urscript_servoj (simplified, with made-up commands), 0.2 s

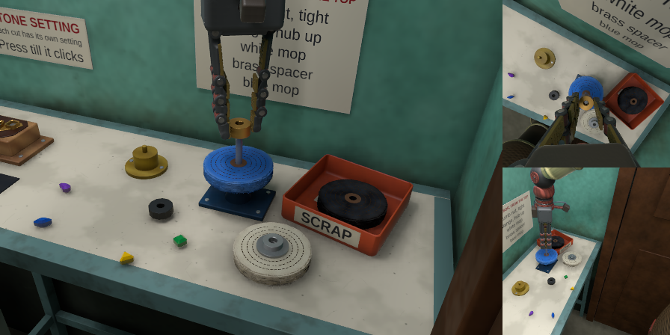R joints -5 34 22 70 0 54 -42, 730 62 140, 1 1 -100, 73 -68 0, 30. Torso joints 263. Camera 292 -268 424, 68 48 -55, 59 -81 3
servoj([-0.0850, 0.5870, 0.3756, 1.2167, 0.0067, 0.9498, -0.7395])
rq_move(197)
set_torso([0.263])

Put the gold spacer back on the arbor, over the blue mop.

servoj([-0.0851, 0.6035, 0.3857, 1.2149, 0.0090, 0.9245, -0.7410])
rq_move(208)
